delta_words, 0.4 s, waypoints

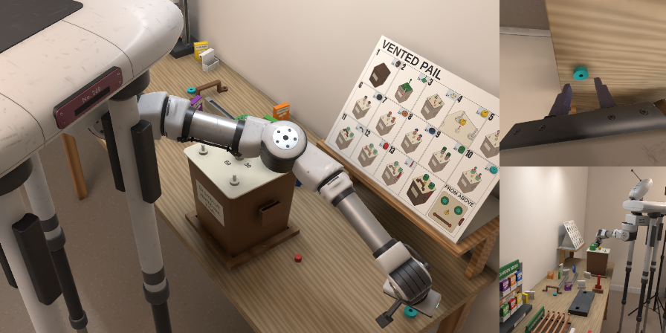R 383 1073 780, 29 88 39, -81 0 59, 43. Base. Camera 1117, 1 65 76, 100 -1 0

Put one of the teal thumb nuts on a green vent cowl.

R down 26 tipaway 0 B500500500
